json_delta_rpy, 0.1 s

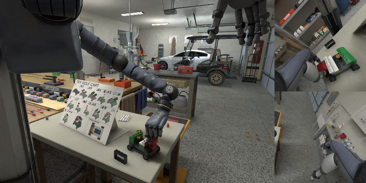R 442 -316 485, 0 0 -100, 100 0 0, 96, tips 15 -12 123, 21 106 124, 4 106 125, -13 107 122, -28 104 102. L 398 -50 80, 0 0 -100, 91 42 0, 15, tips 16 -25 124, 15 -65 125, 6 -45 63, -10 -43 56, -22 -42 51. Base. Camera 83 -595 458, 39 89 -25, 92 -40 1

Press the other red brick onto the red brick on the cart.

{"left": {"position": {"x": -0.1, "y": 0.4, "z": 1.4}, "grip": 0.00}}
